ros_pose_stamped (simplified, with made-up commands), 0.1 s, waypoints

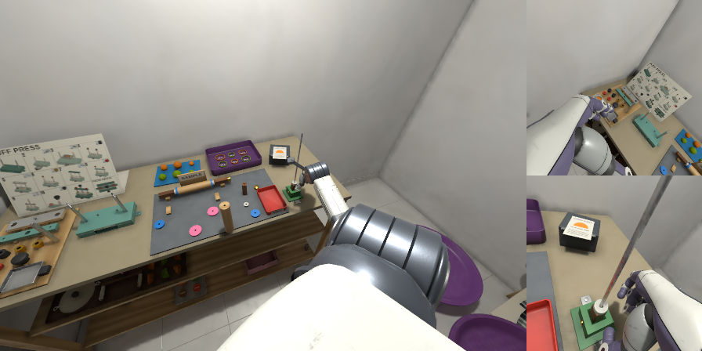R 398 -648 93, 30 9 -95, 28 -96 0, 30, tips 16 16 107, 16 78 107, 6 44 74, -10 40 66, -21 40 59. L 541 296 466, 39 -71 -58, -79 -58 18, 96, tips 15 12 123, 21 -106 124, 4 -106 125, -13 -107 122, -28 -104 102. Base. Head -49 42. Camera 106 -63 723, 49 -56 -67, -75 -66 0
right_pose: {position: {x: 0.3976, y: -0.6478, z: 0.0932}, orientation: {x: -0.978, y: -0.140, z: -0.155, w: 0.023}}
right_gripper: {position: 0.0301}
right_thumb: {thumb_x: 0.0163, thumb_y: 0.0159, thumb_z: 0.1069}
right_index: {index_x: 0.0159, index_y: 0.0781, index_z: 0.1075}
right_middle: {middle_x: 0.0062, middle_y: 0.0438, middle_z: 0.0742}
right_ring: {ring_x: -0.0098, ring_y: 0.0401, ring_z: 0.0658}
right_little: {little_x: -0.0211, little_y: 0.0396, little_z: 0.0594}
left_pose: {position: {x: 0.5407, y: 0.2965, z: 0.4662}, orientation: {x: 0.811, y: -0.363, z: 0.366, w: 0.276}}
left_gripper: {position: 0.0960}
left_thumb: {thumb_x: 0.0150, thumb_y: 0.0120, thumb_z: 0.1231}
left_index: {index_x: 0.0211, index_y: -0.1056, index_z: 0.1242}
left_middle: {middle_x: 0.0040, middle_y: -0.1062, middle_z: 0.1253}
left_ring: {ring_x: -0.0126, ring_y: -0.1069, ring_z: 0.1215}
left_little: {little_x: -0.0281, little_y: -0.1044, little_z: 0.1022}
base: {forward: 0.0000, left: 0.0000, turn_left: 0.000}
head: {pan: -0.851, tilt: 0.740}

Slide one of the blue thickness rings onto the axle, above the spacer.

right_pose: {position: {x: 0.3682, y: -0.6052, z: 0.1286}, orientation: {x: -0.977, y: -0.144, z: -0.155, w: 0.024}}
right_thumb: {thumb_x: 0.0161, thumb_y: 0.0153, thumb_z: 0.1066}
right_index: {index_x: 0.0159, index_y: 0.0778, index_z: 0.1075}
right_middle: {middle_x: 0.0062, middle_y: 0.0438, middle_z: 0.0743}
right_ring: {ring_x: -0.0099, ring_y: 0.0408, ring_z: 0.0650}
right_little: {little_x: -0.0213, little_y: 0.0387, little_z: 0.0600}
left_pose: {position: {x: 0.5402, y: 0.2966, z: 0.4664}, orientation: {x: 0.811, y: -0.363, z: 0.366, w: 0.275}}
base: {forward: -0.0002, left: 0.0001, turn_left: 0.000}
head: {pan: -0.843, tilt: 0.738}
